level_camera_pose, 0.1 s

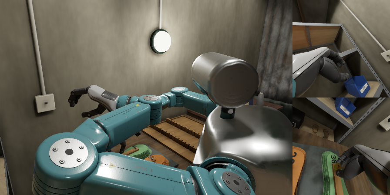R -137 542 830, 1 100 0, -100 1 -2, 13, tips 10 31 123, 25 60 125, 6 58 124. L -201 222 587, -79 55 27, 58 81 4, 31, tips 15 -24 124, 24 -70 125, 6 -70 125. Base. Camera 614, 0 30 95, 100 0 0
R466635458501600500400501498013t500500500i500500500m500500500 L450556397421555527558581504031t500500500i500500500m500500500 B500500500

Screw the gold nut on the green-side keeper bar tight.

R466635457500600500401500513000t510519494i497487495m499492496 L450555397421555527558581504032
